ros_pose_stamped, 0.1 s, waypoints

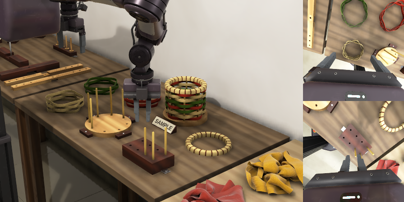R 283 -304 167, 0 1 -100, 77 -64 0, 22. L 372 283 237, 0 0 -100, 26 -97 0, 110. Base. Camera -565 -1444 821, 56 73 -39, 79 -61 -1
right_pose: {position: {x: 0.2828, y: -0.3036, z: 0.1669}, orientation: {x: -0.905, y: -0.425, z: -0.003, w: 0.003}}
right_gripper: {position: 0.0221}
left_pose: {position: {x: 0.3718, y: 0.2833, z: 0.2375}, orientation: {x: -0.991, y: -0.130, z: 0.002, w: 0.000}}
left_gripper: {position: 0.1100}
base: {forward: 0.0000, left: 0.0000, turn_left: 0.000}

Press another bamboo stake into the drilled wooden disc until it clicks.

right_pose: {position: {x: 0.2844, y: -0.3147, z: 0.0867}, orientation: {x: -0.906, y: -0.424, z: -0.002, w: 0.001}}
left_pose: {position: {x: 0.3724, y: 0.2837, z: 0.2369}, orientation: {x: -0.991, y: -0.136, z: 0.002, w: -0.003}}
base: {forward: 0.0001, left: 0.0002, turn_left: 0.000}
